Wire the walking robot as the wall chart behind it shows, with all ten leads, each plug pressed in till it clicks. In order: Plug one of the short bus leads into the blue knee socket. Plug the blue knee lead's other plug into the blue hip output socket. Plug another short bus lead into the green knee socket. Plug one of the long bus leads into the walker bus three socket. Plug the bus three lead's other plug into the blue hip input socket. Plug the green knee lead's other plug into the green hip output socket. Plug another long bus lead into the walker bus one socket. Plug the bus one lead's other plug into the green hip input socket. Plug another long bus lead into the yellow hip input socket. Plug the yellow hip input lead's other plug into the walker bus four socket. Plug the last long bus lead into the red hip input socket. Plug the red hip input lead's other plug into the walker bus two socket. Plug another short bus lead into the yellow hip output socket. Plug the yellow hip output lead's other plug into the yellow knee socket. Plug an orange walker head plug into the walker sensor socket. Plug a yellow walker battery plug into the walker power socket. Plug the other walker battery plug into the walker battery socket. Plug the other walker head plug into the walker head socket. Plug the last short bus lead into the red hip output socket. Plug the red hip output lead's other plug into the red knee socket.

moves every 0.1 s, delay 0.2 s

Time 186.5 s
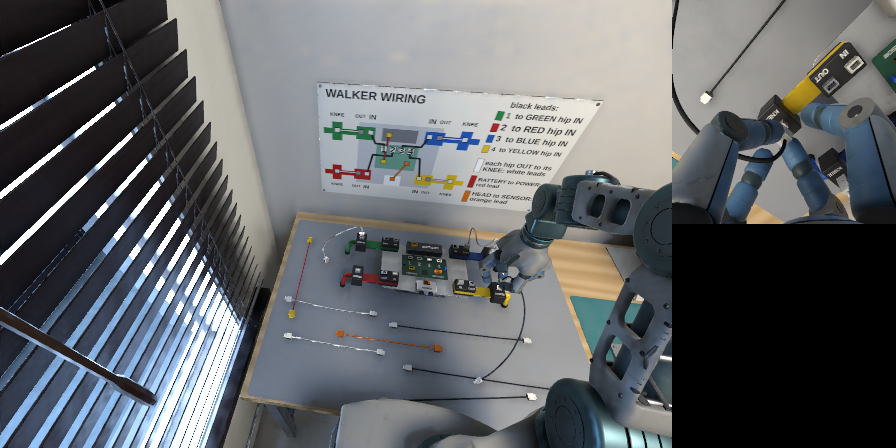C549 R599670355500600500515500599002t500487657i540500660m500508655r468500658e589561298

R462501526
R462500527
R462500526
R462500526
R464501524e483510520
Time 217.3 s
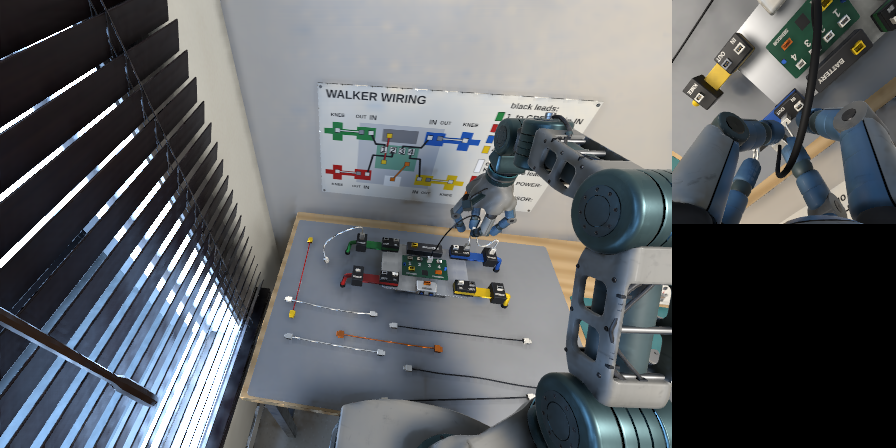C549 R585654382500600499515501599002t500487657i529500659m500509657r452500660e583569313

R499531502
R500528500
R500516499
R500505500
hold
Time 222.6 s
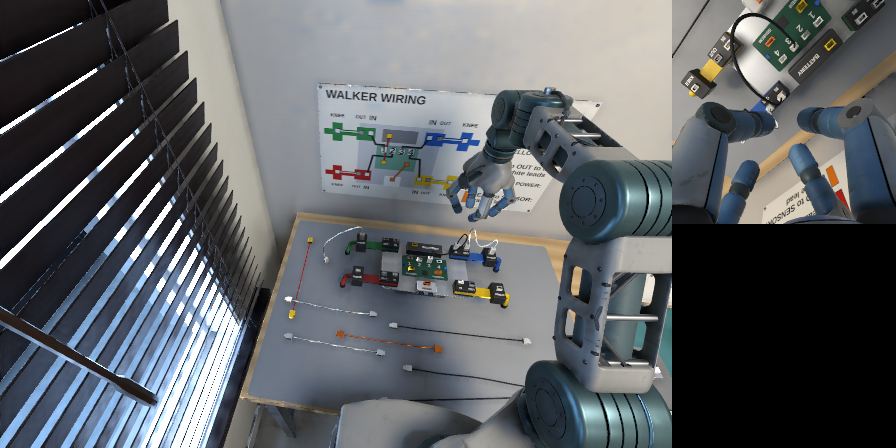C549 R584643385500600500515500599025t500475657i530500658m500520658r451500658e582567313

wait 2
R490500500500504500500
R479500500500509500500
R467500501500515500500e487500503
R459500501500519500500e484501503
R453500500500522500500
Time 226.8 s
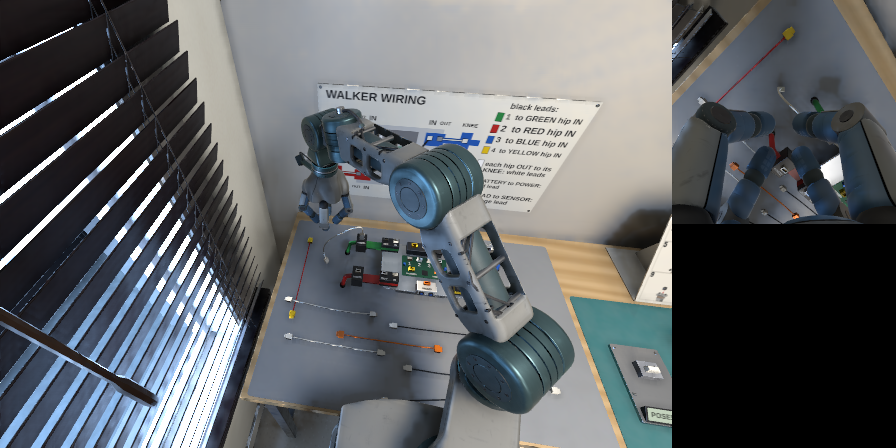C549 R493656389500600500599500487029t500475657i524500658m500524658r475500658e533576331

R495523497500519500500e496510503
R497527498500512500500
R499530499500506500500
R499531500
R500532500
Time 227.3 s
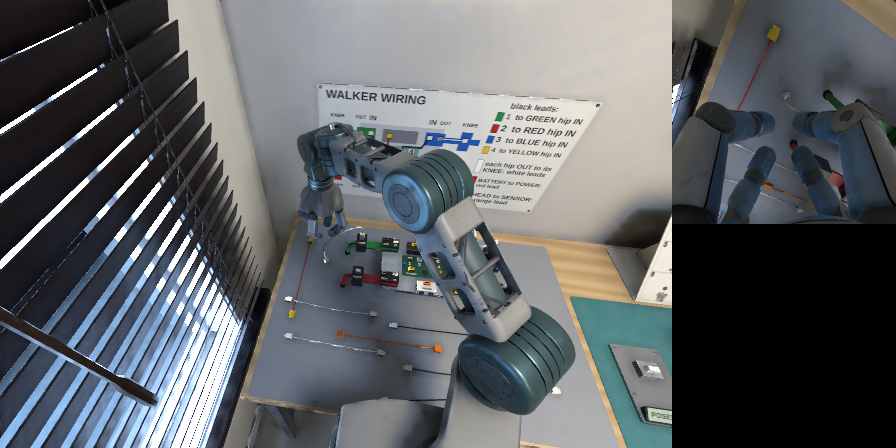C549 R491669388500600500590500456029t500475657i524500658m500524658r476500658e530581332

R500532500
R500531500
R500531500
R501529500
R501525500
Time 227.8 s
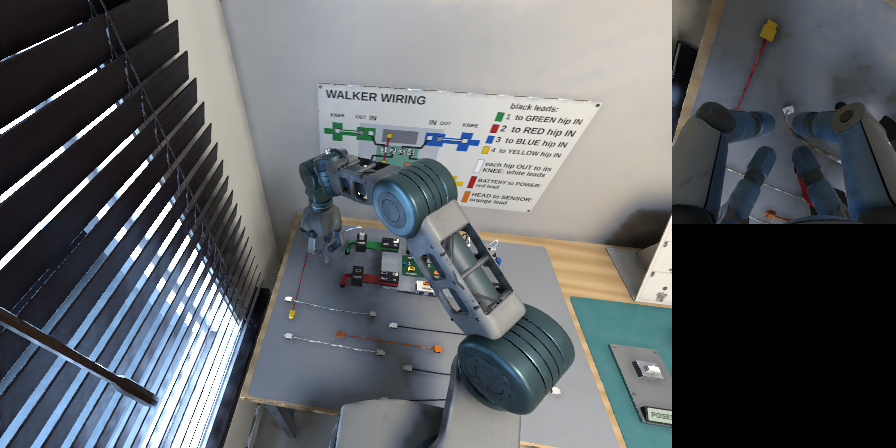C549 R490685388500600500590500456029t500475657i524500658m500524658r476500658e528588336

R500514500
hold
R500500499
hold
R501501500500501500500
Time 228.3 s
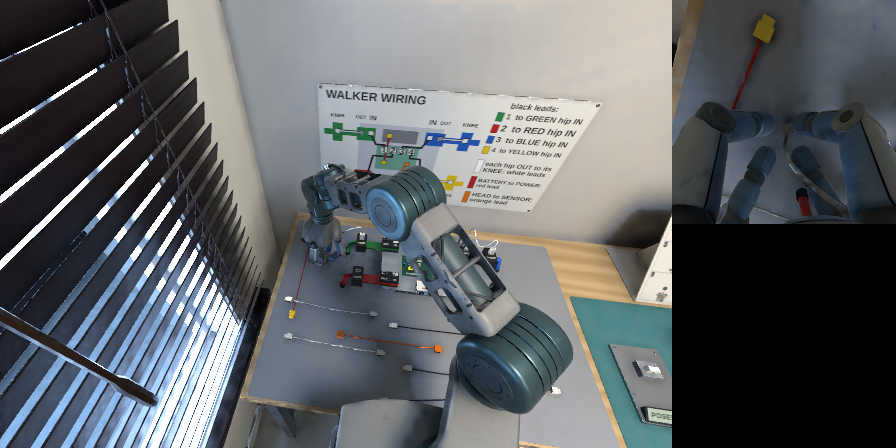C549 R490693388500600500590500456029t500475657i524500658m500524658r476500658e526591337

R502507500500503500500e502506500
R503514499500505501500
R503515499500505501500
R501512500500504500500
R500508500
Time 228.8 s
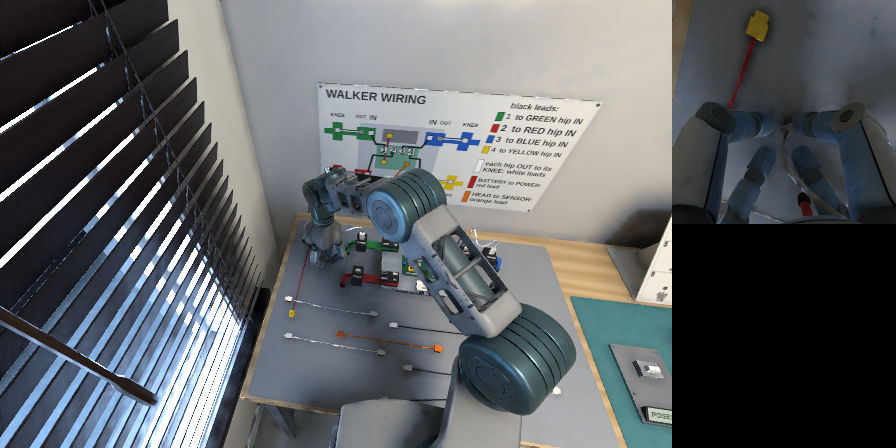C549 R491697387500600500587500451029t500475657i524500658m500524658r476500658e527593338

R499503500500501500500
hold
hold
hold
Ri494500500r506500500
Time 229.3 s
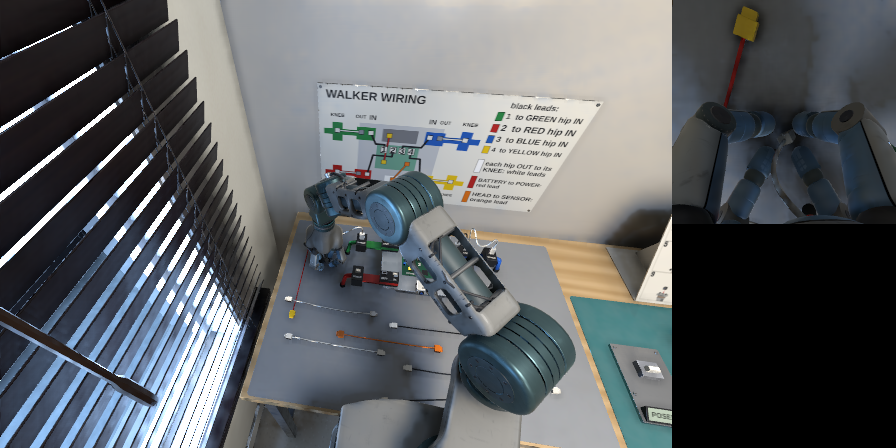C549 R491700387500600500586500448029t500475657i524500658m500524658r476500658e526595338

hold
Ri494500500r506500500
Ri494500500r506500500
Ri494500500r506500500
Ri494500500r506500500
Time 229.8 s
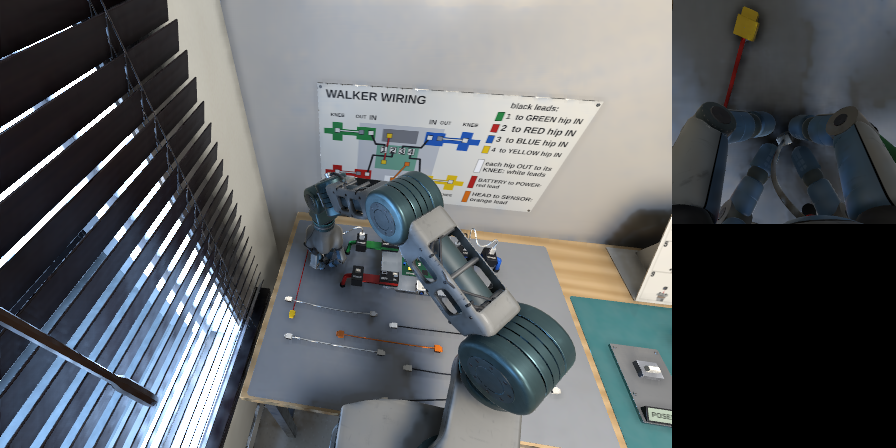C549 R491700387500600500586500449029t500475657i518500658m500524658r481500658e526594338

Ri494500500r506500500
Ri494500500r506500500
Rr506500500
Ri492500498r508500498
Ri488500495r511500495
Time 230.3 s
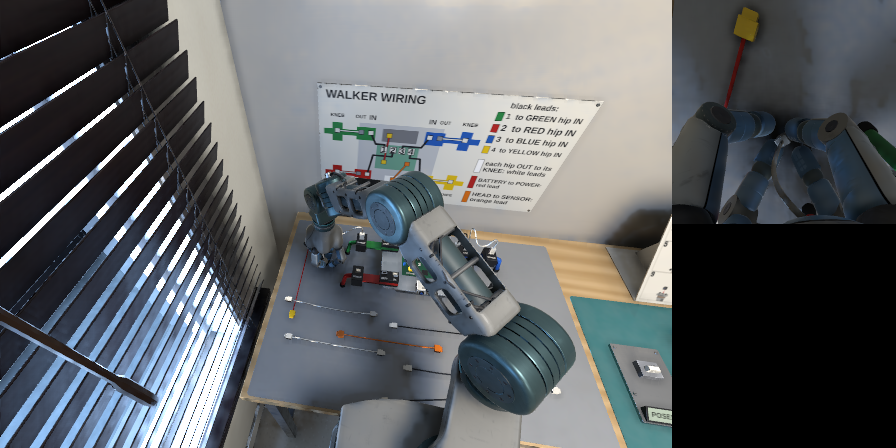C549 R491699388500600500586500449029t500475657i515500660m500524658r486500660e526594338

Ri486500493r513500494
Rt500507500m500494500r512500494
Rr511500494
Ri486500493m500494500r510500495
Rm500496500
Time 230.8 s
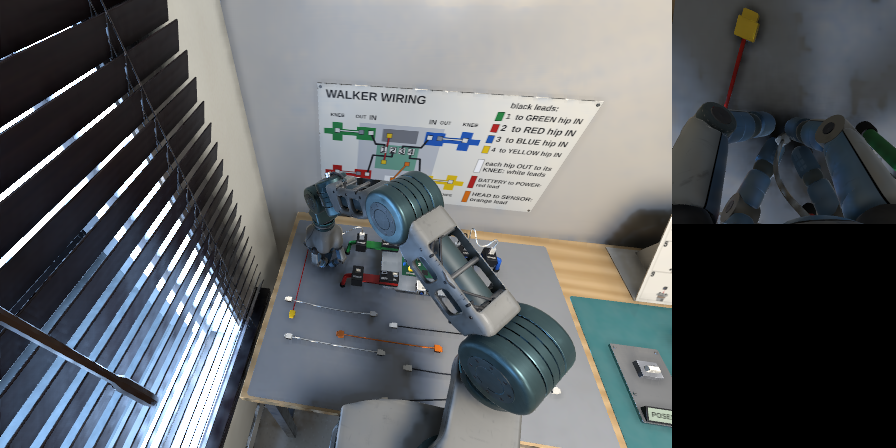C549 R491699388500600500586500449021t500480658i515500660m500520658r487500660e526594338

hold
Rr511500494
hold
hold
hold
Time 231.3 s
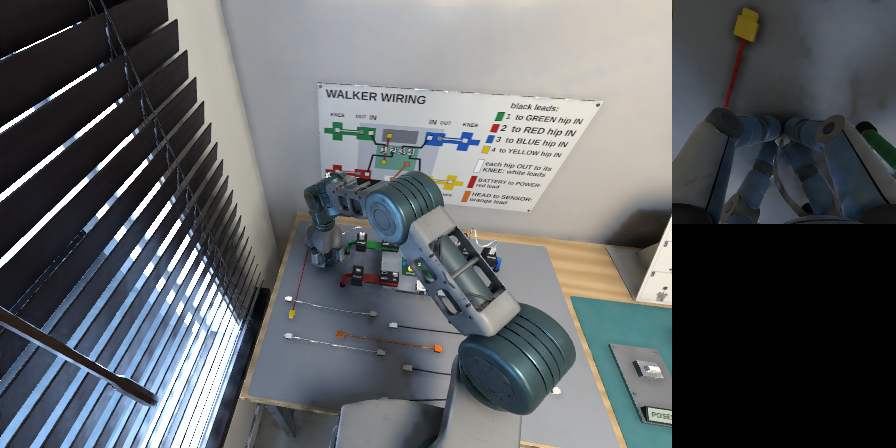C549 R491699388500600500586500448015t500482657i514500660m500516658r487500660e526594338

hold
R500498500
R500496500500499500500
R500493501
R500492501
R500494500
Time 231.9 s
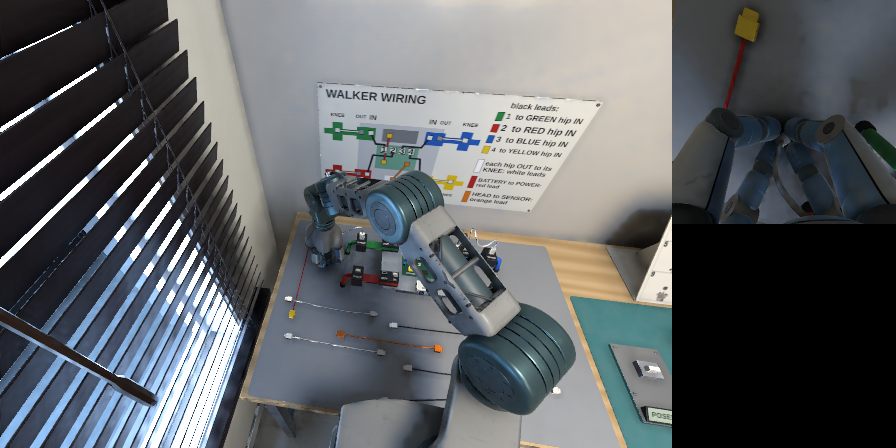C549 R491698387500600500586500449015t500482657i514500660m500516658r487500660e527593338

hold
hold
hold
R501496500t500505500i494500497m500495500r504500498
R500493500
R500494500t500505500m500495500r505500498
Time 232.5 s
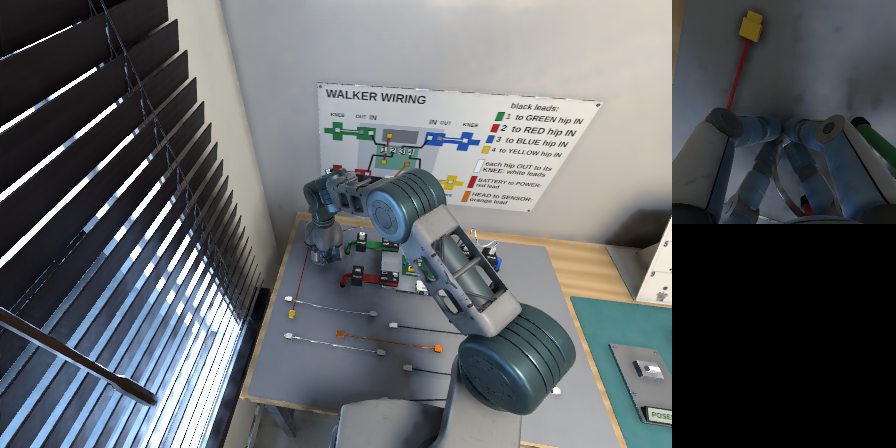C549 R491696388500600500586500449015t500482657i514500660m500516658r487500660e527592338

Rt500500499m500494500
Rt500505497i488500494m500493496r512500494
Rt500514492i475500485m500481488r525500485
Rt500521488i463500475m500470478r536500475
Rt500522486i460500471m500467475r539500471
